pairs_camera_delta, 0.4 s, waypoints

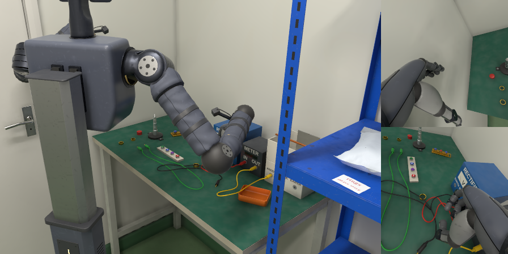R 116 86 1452, -31 89 33, -6 -36 93, 10, tips 17 29 106, 18 64 108, 7 43 74, -10 40 66, -21 39 60. L -424 -305 1689, 0 92 39, -29 38 -88, 96, tips 15 12 123, 21 -106 124, 4 -106 125, -13 -107 122, -28 -104 102. Base. Camera 785, 0 -92 -39

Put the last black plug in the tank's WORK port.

R: position x=+3 y=+37 z=+3 rotation rx=+0.9 ry=-23.8 rz=-10.3 grip=+1 thumb thumb_x=+0 thumb_y=+0 thumb_z=+0 index index_x=+0 index_y=+0 index_z=+0 middle middle_x=+0 middle_y=+0 middle_z=+0 ring ring_x=+0 ring_y=+0 ring_z=+0 little little_x=+0 little_y=+0 little_z=+0 | L: position x=+0 y=+0 z=+0 | base forward=+0 left=+0 turn_left=+0.0
